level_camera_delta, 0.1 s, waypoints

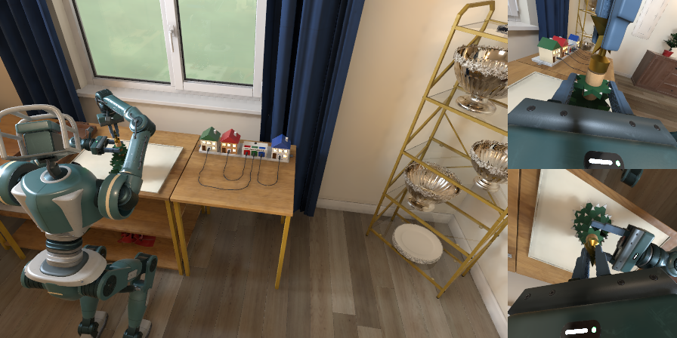R -667 880 1332, 0 100 0, -85 0 -53, 12. L -666 954 1332, 100 8 2, 2 -1 -100, 58. Base. Camera 1147, 3 63 78, 100 -4 0

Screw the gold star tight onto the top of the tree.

R499500500500536500488 L501502500501499501488 B500500500
